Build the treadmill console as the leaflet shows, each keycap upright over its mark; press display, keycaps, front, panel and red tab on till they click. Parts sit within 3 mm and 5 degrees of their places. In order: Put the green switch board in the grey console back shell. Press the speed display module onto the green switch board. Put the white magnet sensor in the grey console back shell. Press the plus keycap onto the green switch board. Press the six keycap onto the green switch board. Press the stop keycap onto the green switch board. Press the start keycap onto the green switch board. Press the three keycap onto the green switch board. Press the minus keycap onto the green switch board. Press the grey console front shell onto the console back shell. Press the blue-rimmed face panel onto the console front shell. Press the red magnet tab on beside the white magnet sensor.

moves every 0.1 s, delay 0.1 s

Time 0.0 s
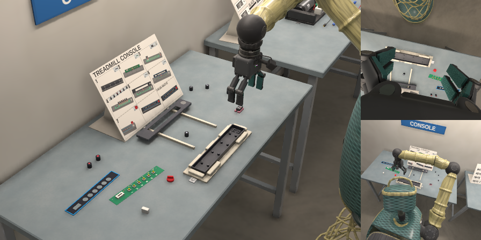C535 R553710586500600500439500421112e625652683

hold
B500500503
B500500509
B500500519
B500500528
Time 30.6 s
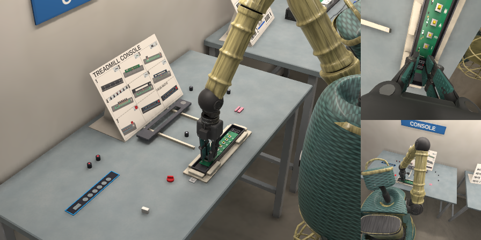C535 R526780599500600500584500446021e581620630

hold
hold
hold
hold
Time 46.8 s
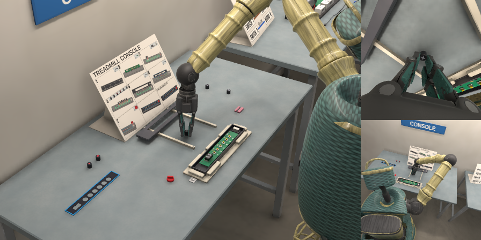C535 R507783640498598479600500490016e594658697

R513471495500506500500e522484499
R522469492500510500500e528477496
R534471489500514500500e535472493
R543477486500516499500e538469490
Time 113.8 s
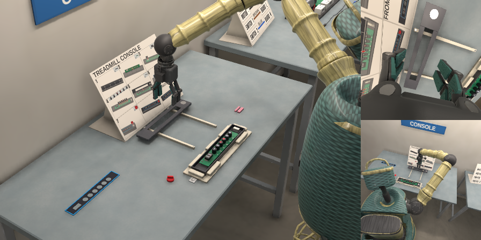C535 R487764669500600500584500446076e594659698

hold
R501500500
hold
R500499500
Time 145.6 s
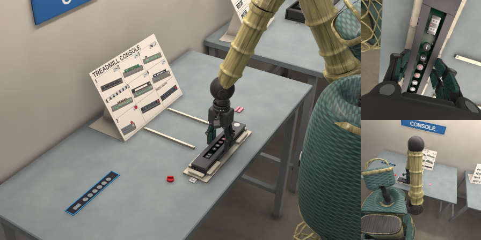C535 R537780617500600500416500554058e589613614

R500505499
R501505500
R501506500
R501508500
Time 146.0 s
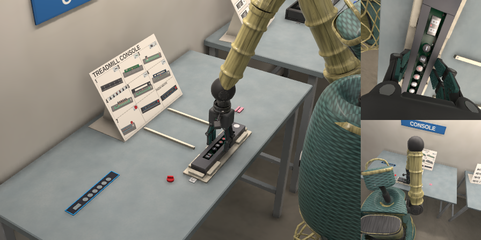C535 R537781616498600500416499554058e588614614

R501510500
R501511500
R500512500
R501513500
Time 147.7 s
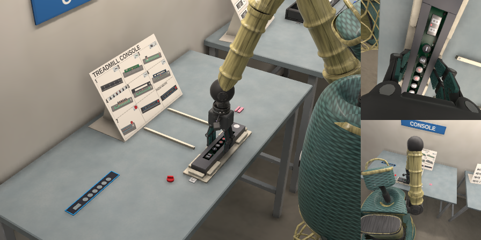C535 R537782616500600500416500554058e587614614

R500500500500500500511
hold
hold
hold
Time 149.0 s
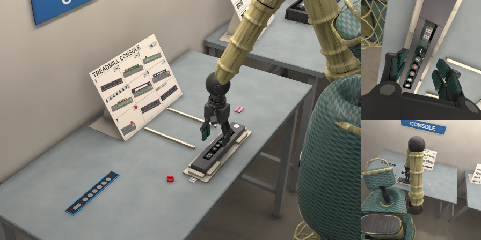C535 R532772614500600500411500546069e592611614

R465481484500475500500e496504513
R462486482500470500500
R462491481499466500500
R462494481499465500500
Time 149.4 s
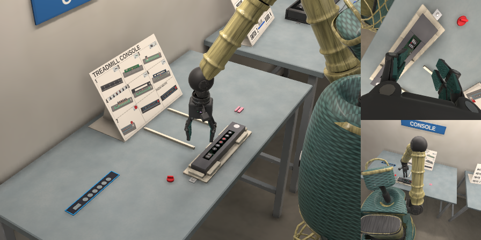C535 R516765606501600500400501507069e591613619

R462495482499464500500e477517524
R463496482499464500500e476520525
R463497482499465501500e475522523
R463498481500465501500e474523520
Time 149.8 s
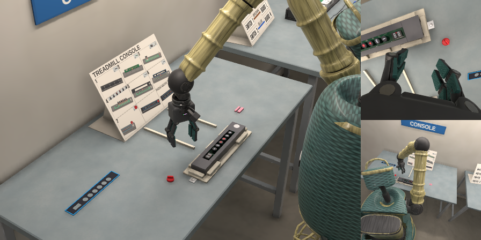C535 R500762599501600500411501454069e581620629

R462498481500464501500e472525517
R462499481499464500500
R463499482499465500500
R463500482499465501500
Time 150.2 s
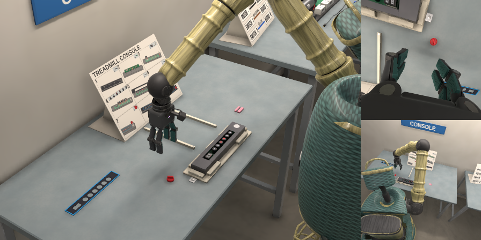C535 R483761590501600500449501414069e569631637

R463500481499464501500e472531508
R462501481500464500500e471533506
R462502482500464500500e472534502
R463502481499464501500e473533498
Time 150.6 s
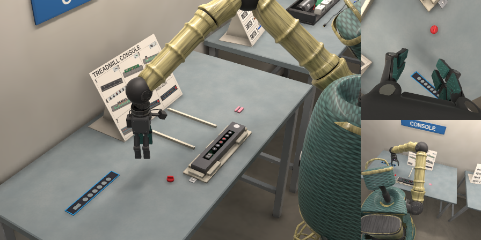C535 R466761583501600501501501400069e556645640

R463503481499465501500e474533495
R462504481499465501500e473534491
R462505480500465501500e473536488
R462507480500468501500
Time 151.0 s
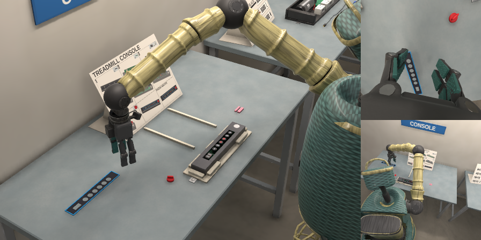C535 R450763575501600500552500415069e544660638

R463509481500473501500
R467510483500479501500
R472511485500485501500
R478511489500491501500
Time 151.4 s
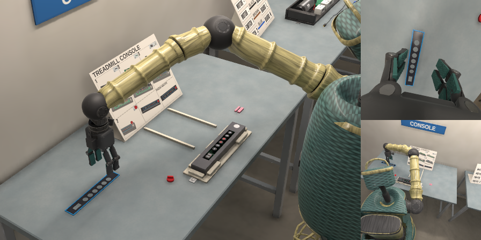C535 R434767567501600501580499440069e533675629

R485511491500495501500
R491509493
R495507496
R498504499
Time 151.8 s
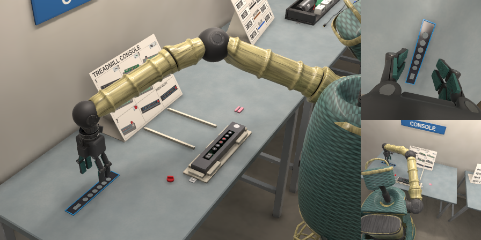C535 R428771564501600501584500446070e529683623

R500503500
hold
hold
hold
R498508499500500500484
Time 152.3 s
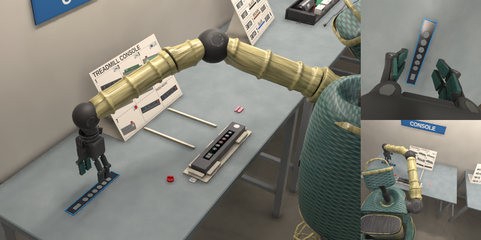C535 R428772564500600501584500446069e529684622

R496517496e495515498
R494526494499501500500e493520496
R494529495e493519494
R496525496e495516495
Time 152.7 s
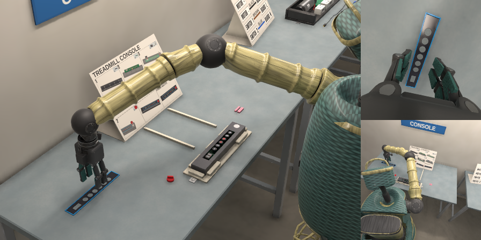C535 R426779562500600500584500445054e527689621

R498518498
R500513499
R500508499
R500504499
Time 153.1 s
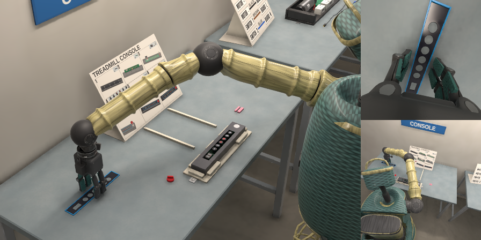C535 R425788562500600500584499445053e525695619

R500501499
hold
hold
R500500500500500500460
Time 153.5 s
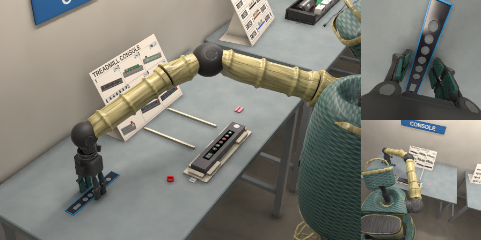C535 R425789561500600500584500445053e525695619

R500500500500500500460
R501500501500500500460
R501501500500500500490
R500501500500500500490
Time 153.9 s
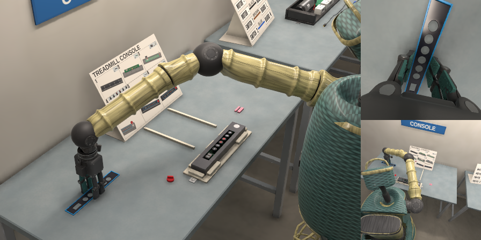C535 R425789561500600500583500445039e525695619

R500501500500500500490
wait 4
R500498500
R500493500
R503485501
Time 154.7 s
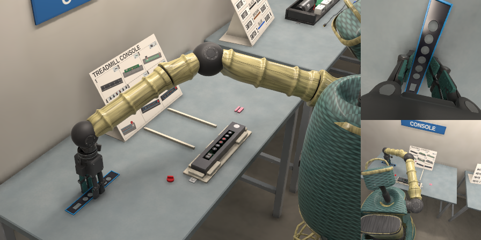C535 R425788562500600500583500445039e525695619

R506477502
R513471506e509477514
R521466511e513470522
R531466516e519464530
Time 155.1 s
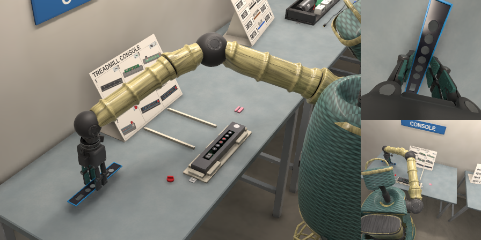C535 R429778563499600500583501445039e527687622

R540469520e524461536
R549475524e529461541
R555482528e532463543
R558488530e534468543
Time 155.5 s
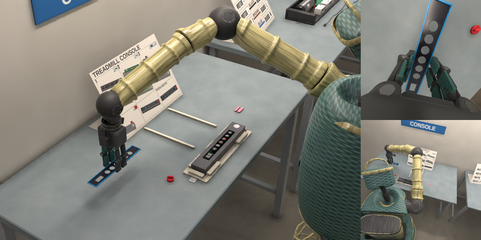C535 R448766572498600500584501445039e538670637

R559492530e535472542
R559496531e537475540
R560497531e538478539
R560499530e539482538
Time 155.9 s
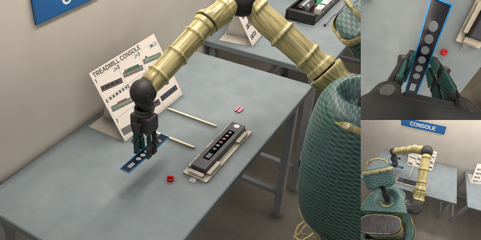C535 R473763585498600500584501445039e554657656

R560501530e539484536
R560502530e540487534
R559503530e541489533
R558505529e541492532
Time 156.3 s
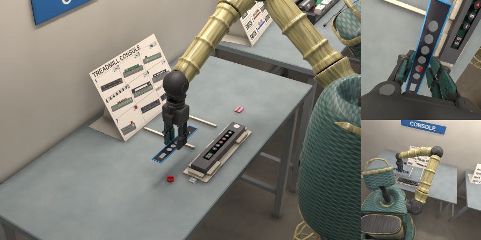C535 R499763598499600500583501445039e572649672

R556507528501499499500e540494530
R552509526e537497527
R548510524e534500525
R540511520
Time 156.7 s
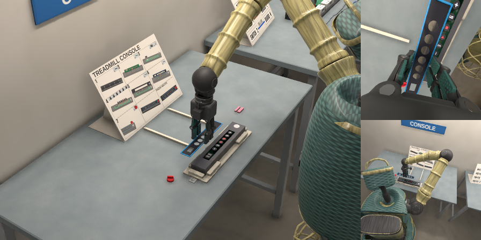C535 R523766610499600500584501446039e590646685

R532513515500500499500
R522513511
R515511507
R509508504
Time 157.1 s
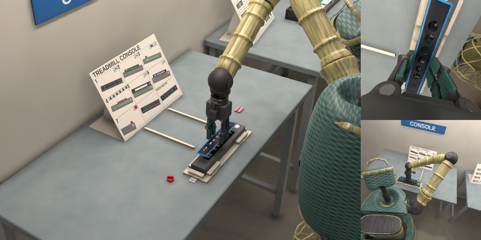C535 R535772616499600500584500446039e600647692

R505506502
R502505501
hold
R500501500
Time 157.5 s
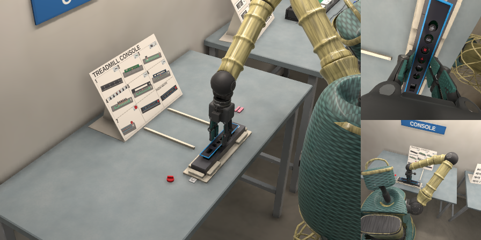C535 R537775617500600500584500446039e600647693

hold
hold
R500502498
R500505497500501500500
R500506498
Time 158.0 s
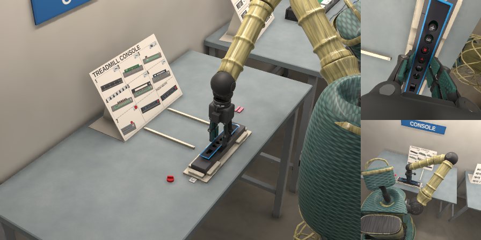C535 R537775617500600500584500446039e600648692

R500505499
R500504500
R500504500e497505502
R500505500
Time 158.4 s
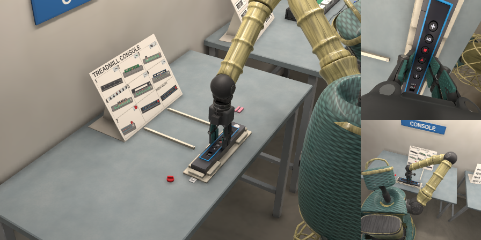C535 R537778616500600500584500445039e598648692

R500505500
R501505500
R501507500
R501509500
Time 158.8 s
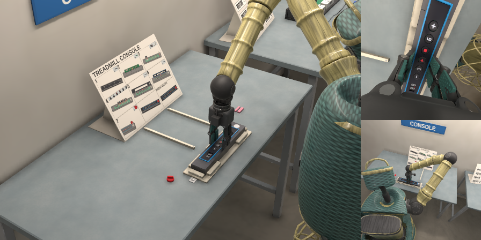C535 R537778616500600500583500445039e597649692

R500511500
R501510500
hold
R501505500
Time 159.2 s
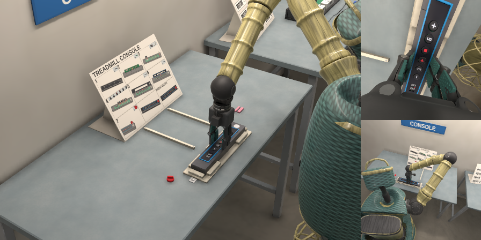C535 R537779616499600500583501445039e597649692

R501501500
R501500500
hold
hold
R501499500500500499513
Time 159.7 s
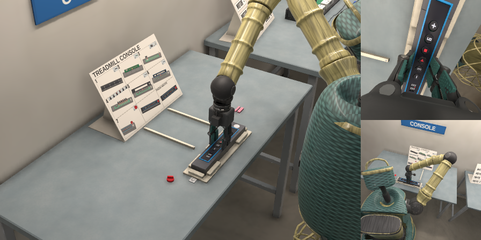C535 R537779616499600500584501445039e597649692

hold
hold
hold
hold
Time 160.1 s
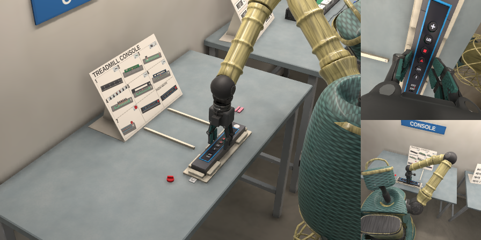C535 R538778616500600500583500445052e597649692

hold
R499500499
hold
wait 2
R500497500
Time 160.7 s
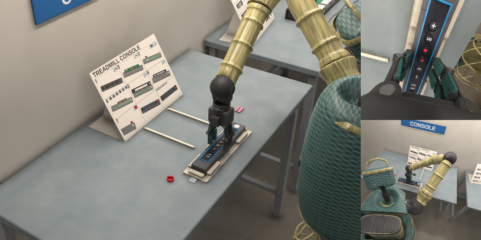C535 R537778616500600500583500445052e597649692

R500493499
R497488497500501500500
R493484494500503500500e503497499
R486482489500507499500e496494492
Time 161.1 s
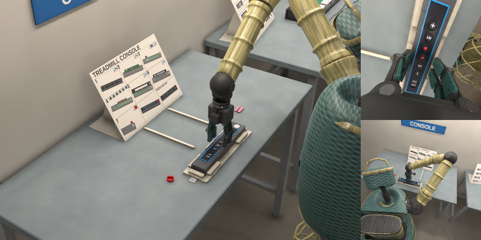C535 R536774615500600500583500444052e598647691

R478481483500511499500e488489482
R468483475500517500500e477486471
R462486469500523500500e470485463
R457492465500528500500e464486455
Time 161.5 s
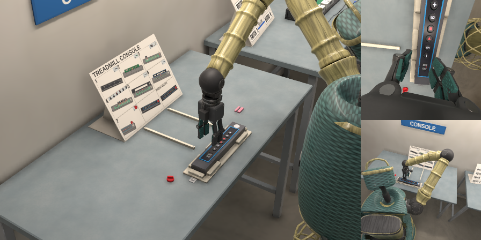C535 R525767607501600500569499428052e593643684

R454497463500531500500e461489450
R454501463501531501500e462493449
R456503464501530501500e465497450
R460506467500527501500e468501455
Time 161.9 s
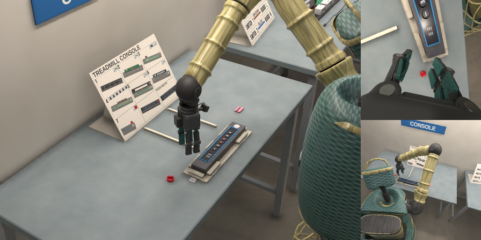C535 R506766591501600501530500405052e576638663

R465509471500523501500
R472513478500517501500
R479514483500511501500
R486513489499506501500
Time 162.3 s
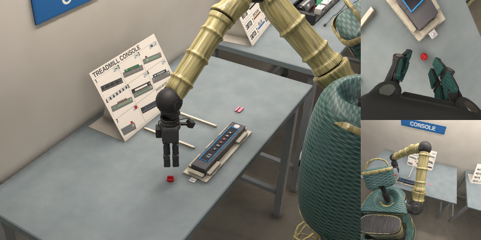C535 R491770579501600501499501400052e564639645

R492512494499503501500
R495509498
R498507499
R500505499500500500500
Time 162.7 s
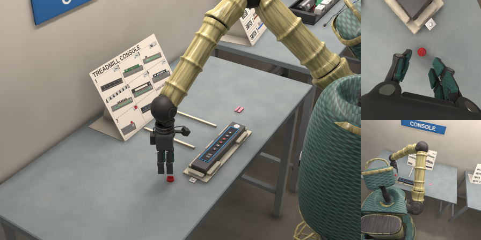C535 R488775577501600500495500400052e559642640

hold
R500501500
hold
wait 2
R500509501500501500476e496504500
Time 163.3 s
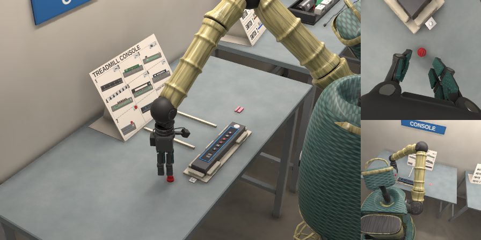C535 R488776577501600500495500400052e558643639

R500518501500501501500e493507498
R500521501e492508496
R500518501e493507496
R501513500e494506497
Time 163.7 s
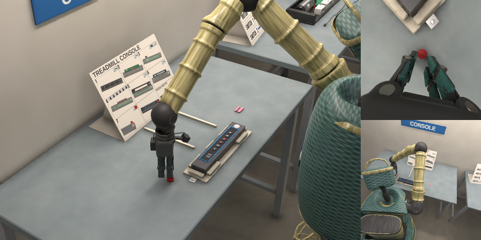C535 R487782577500600500494500400028e555646638

R500509500e496504498
Re498502498
hold
hold
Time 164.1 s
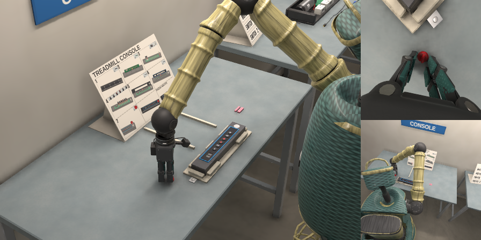C535 R487786577500600500494500400028e553648637

hold
R500500500500500500472
hold
hold
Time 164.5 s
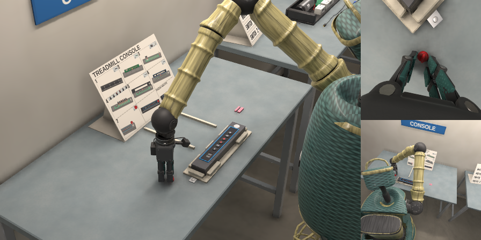C535 R487786577500600500494500400025e553647637

hold
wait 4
R500497499
R501493500501500500500
R503485502
